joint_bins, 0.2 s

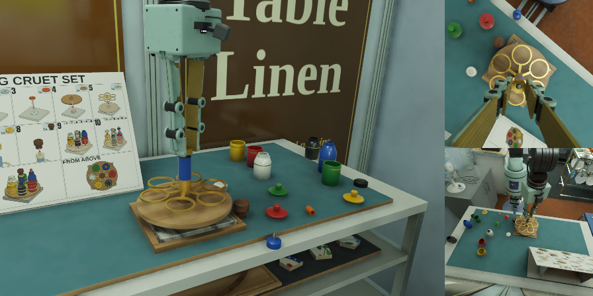R joints -16 34 100 0 45 -14, 770 210 181, 0 0 -100, -50 87 0, 28. Torso joints 161. Camera 174 451 381, 83 -45 -32, -47 -88 3

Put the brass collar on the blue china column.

128 129 129 128 126 128 36 128
